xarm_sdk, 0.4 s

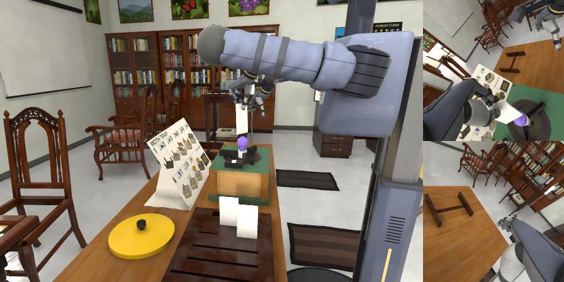R 420 -414 241, 4 3 -100, 62 -78 0, 96, tips 14 -27 114, 21 121 115, 4 122 115, -12 122 112, -28 115 94. L 418 -97 332, 0 0 -100, -86 51 0, 0, tips 15 -41 124, 24 -55 126, 6 -55 125, -10 -43 55, -22 -41 50. Base. Camera 167 881 501, 35 -89 -30, -93 -36 -2
right.set_servo_cartesian([420.3, -413.5, 240.9, 180.0, -2.7, 38.7])
right.set_gripper_position(850)
right.move_thumb(13.9, -27.1, 113.9)
right.move_index(20.9, 121.2, 114.8)
right.move_middle(3.9, 121.6, 115.5)
right.move_ring(-12.1, 121.8, 112.1)
right.move_little(-27.7, 115.5, 93.7)
left.set_servo_cartesian([417.7, -96.5, 332.0, 179.9, 0.1, -120.7])
left.set_gripper_position(0)
left.move_thumb(15.4, -40.5, 124.5)
left.move_index(24.0, -54.7, 125.7)
left.move_middle(6.4, -55.4, 125.0)
left.move_ring(-9.9, -43.0, 55.5)
left.move_little(-21.8, -41.4, 50.5)
base.move(0.0, 0.0, 0.0)

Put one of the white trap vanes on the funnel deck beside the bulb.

right.set_servo_cartesian([420.0, -413.6, 240.7, 180.0, -2.7, 38.7])
right.move_thumb(15.5, -27.7, 113.8)
right.move_index(21.0, 121.2, 114.9)
right.move_middle(3.7, 121.8, 116.3)
right.move_little(-28.3, 118.0, 91.0)
left.set_servo_cartesian([390.7, -157.1, 305.6, 180.2, 0.2, -112.8])
left.move_thumb(16.3, -52.7, 120.0)
left.move_index(22.9, -48.3, 123.5)
left.move_middle(5.5, -50.1, 122.7)
left.move_ring(-10.0, -43.2, 55.1)
left.move_little(-21.1, -40.6, 51.2)
